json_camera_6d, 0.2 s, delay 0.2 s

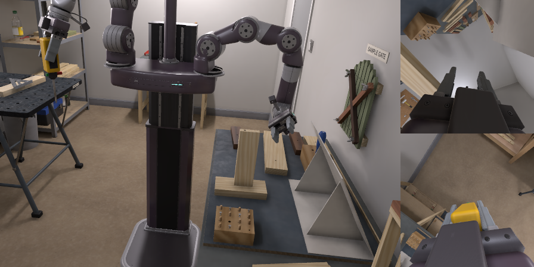R -496 -251 1105, -34 93 14, -66 -34 67, 46. L 289 2 1193, -20 45 -87, 74 -52 -44, 52. Base. Camera 1572, 6 -91 -41
{"right": {"position": [-0.496, -0.251, 1.105], "rotation": [-0.669, -0.140, -0.730, -0.659, -0.342, 0.670], "gripper": 0.046}, "left": {"position": [0.289, 0.002, 1.193], "rotation": [0.646, 0.726, 0.234, 0.738, -0.516, -0.435], "gripper": 0.052}, "base": [0.000, 0.000, 0.000]}

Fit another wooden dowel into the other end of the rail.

{"right": {"position": [-0.496, -0.251, 1.104], "rotation": [-0.670, -0.137, -0.729, -0.660, -0.340, 0.670], "gripper": 0.036}, "left": {"position": [0.267, 0.057, 1.107], "rotation": [0.909, 0.395, 0.131, 0.353, -0.565, -0.745], "gripper": 0.037}, "base": [0.000, 0.000, 0.000]}
